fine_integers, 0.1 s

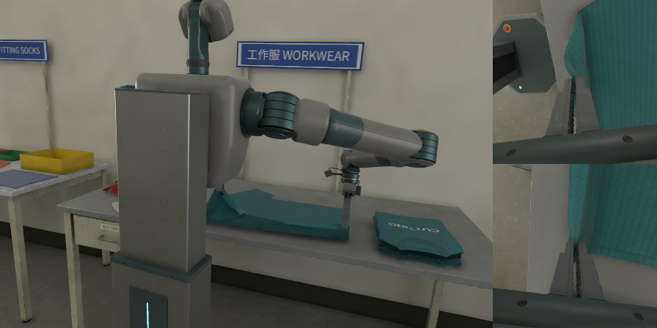R 493 -415 875, -21 -2 -98, 97 8 -21, 5. L 416 89 967, -11 -1 -99, 99 8 -11, 5. Base. Camera -801 -488 1375, 91 35 -22, 37 -93 5
49334,-41461,87456,-20233,-21986,2373,521,41610,8878,96723,-20799,-22500,1292,464,0,0,0

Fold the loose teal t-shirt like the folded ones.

50637,-41361,87902,-19921,-21638,3087,664,45312,9112,98045,-20672,-22360,1630,656,0,0,0
